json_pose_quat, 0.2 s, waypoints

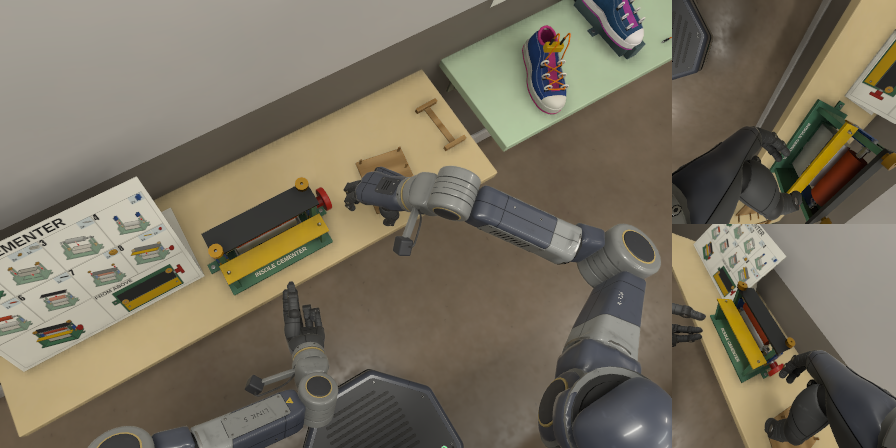R 519 -178 1030, 0 0 -100, 86 50 0, 58, tips 15 10 124, 24 84 125, 7 84 125, -10 40 66, -21 39 59. L 470 29 946, 93 -35 -1, -3 -9 100, 50, tips 15 -14 124, 24 -79 126, 6 -80 125, -10 -40 66, -21 -39 60. Base. Camera 286 56 1908, 26 -18 -95, -49 -87 2
{"right": {"position": [0.519, -0.178, 1.030], "rotation": [0.001, 0.498, 0.867, 0.001], "gripper": 0.058, "thumb": [0.015, 0.010, 0.124], "index": [0.024, 0.084, 0.125], "middle": [0.007, 0.084, 0.125], "ring": [-0.010, 0.040, 0.066], "little": [-0.021, 0.039, 0.059]}, "left": {"position": [0.470, 0.029, 0.946], "rotation": [0.562, 0.601, 0.376, 0.426], "gripper": 0.050, "thumb": [0.015, -0.014, 0.124], "index": [0.024, -0.079, 0.126], "middle": [0.006, -0.080, 0.125], "ring": [-0.010, -0.040, 0.066], "little": [-0.021, -0.039, 0.060]}, "base": [0.000, 0.000, 0.000]}

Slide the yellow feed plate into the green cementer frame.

{"done": true}
